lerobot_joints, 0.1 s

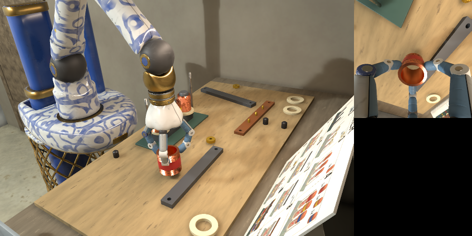R joints 2 27 2 105 -1 47 -9, 510 -1 71, 0 0 -100, 98 18 0, 52, tips 0 -35 140, 29 16 137, -30 16 137. Torso joints 531. Base. Camera 993 -407 498, -65 60 -46, 71 70 -9
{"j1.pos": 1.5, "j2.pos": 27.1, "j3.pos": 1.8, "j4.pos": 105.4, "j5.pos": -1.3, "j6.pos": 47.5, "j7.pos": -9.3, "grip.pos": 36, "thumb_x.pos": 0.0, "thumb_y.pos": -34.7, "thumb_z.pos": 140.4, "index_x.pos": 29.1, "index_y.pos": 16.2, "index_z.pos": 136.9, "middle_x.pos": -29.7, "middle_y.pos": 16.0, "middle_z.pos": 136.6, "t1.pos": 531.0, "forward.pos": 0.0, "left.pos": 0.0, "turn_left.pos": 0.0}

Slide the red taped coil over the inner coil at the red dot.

{"j1.pos": 0.1, "j2.pos": 21.8, "j3.pos": 2.3, "j4.pos": 105.4, "j5.pos": -1.2, "j6.pos": 52.9, "j7.pos": -8.0, "grip.pos": 26, "thumb_x.pos": 0.0, "thumb_y.pos": -26.5, "thumb_z.pos": 137.5, "index_x.pos": 17.1, "index_y.pos": 11.1, "index_z.pos": 132.9, "middle_x.pos": -17.1, "middle_y.pos": 9.7, "middle_z.pos": 131.1, "t1.pos": 531.2, "forward.pos": 0.2, "left.pos": -0.1, "turn_left.pos": 0.0}
